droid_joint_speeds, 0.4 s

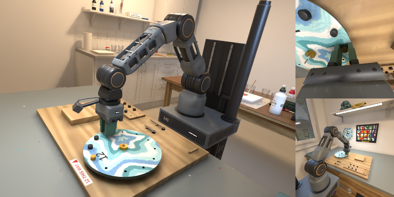R joints -2 36 92 0 53 3, 560 21 60, 0 0 -100, -1 -100 0, 20. Torso joints 486. Base. Camera 858 517 393, -64 -69 -33, -75 65 12

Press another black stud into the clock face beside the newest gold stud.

[0.02, -0.08, 0.05, 0.00, 0.03, -0.02, 0.73, 0.000, 0.000, 0.000, 0.000]
